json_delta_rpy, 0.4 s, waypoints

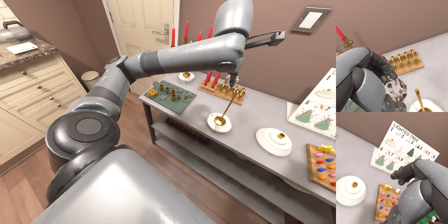R 491 -257 328, 1 1 -100, 97 -26 0, 96, tips 17 -13 122, 29 106 123, 6 107 125, -18 107 121. L 559 81 293, 9 -27 -96, -97 -24 -2, 43, tips 17 -15 123, 26 -73 124, 6 -75 124, -14 -43 57. Base. Head 38 50. Camera 111 47 538, 51 39 -77, 61 -79 0

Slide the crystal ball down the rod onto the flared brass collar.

{"right": {"position": {"x": 0.1, "y": -0.3, "z": -0.3}}, "left": {"position": {"x": 11.6, "y": -38.5, "z": -11.6}, "rotation": {"roll": -0.3, "pitch": 1.3, "yaw": -0.5}, "grip": 0.29, "thumb": {"thumb_x": 1.8, "thumb_y": -19.3, "thumb_z": -3.1}, "index": {"index_x": -0.9, "index_y": 10.3, "index_z": -2.0}, "middle": {"middle_x": 0.0, "middle_y": 8.2, "middle_z": -2.2}, "ring": {"ring_x": 0.1, "ring_y": -0.1, "ring_z": 0.0}}}
